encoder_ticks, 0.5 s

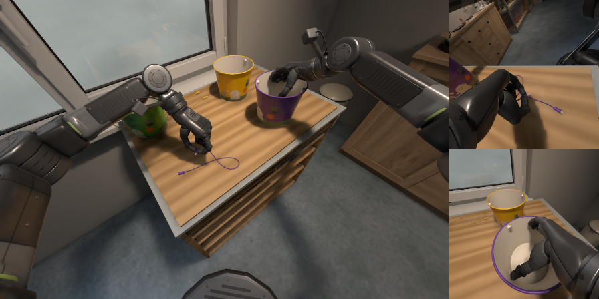R joints 106 26 -80 58 97 -49 32, 755 -70 138, -7 57 -82, 99 13 0, 96, tips 13 -13 121, 20 122 113, 4 120 115, -12 123 110, -28 117 92. L joints 95 42 -73 84 117 -87 -52, 518 154 64, -22 4 -97, 15 99 1, 0, tips 18 -37 106, 19 -54 108, 7 -45 63, -10 -43 56, -22 -42 51. Torso joints 105. Base. Head 9 34. Camera 231 13 460, 61 12 -78, 14 -99 -4
3249,2341,1138,2706,3150,1488,2410,96,13,-13,121,20,122,113,4,120,115,-12,123,110,-28,117,92,3133,2524,1216,3006,3382,1060,1456,0,18,-37,106,19,-54,108,7,-45,63,-10,-43,56,-22,-42,51,105,0,0,2048,2145,2440

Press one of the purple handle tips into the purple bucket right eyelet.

3295,2415,1046,3028,2944,1534,2807,96,15,-30,112,21,123,112,4,124,113,-13,126,109,-29,121,88,3202,2544,1194,3016,3288,1244,1802,0,21,-60,90,24,-32,89,7,-45,62,-10,-43,56,-21,-42,51,106,0,0,2048,2145,2440
